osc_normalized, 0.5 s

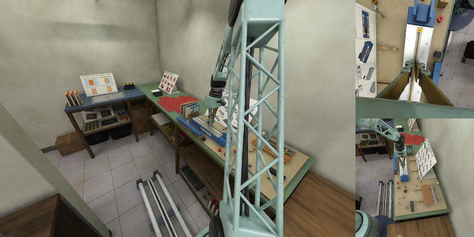R 584 -485 105, -1 0 -100, 0 100 0, 2. Base. Camera 55 162 648, 72 -45 -53, -53 -85 0

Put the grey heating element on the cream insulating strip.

[-0.001, 0.000, 0.002, 0.000, 0.000, 0.000, 0.80, 0.000, 0.000, 0.000]
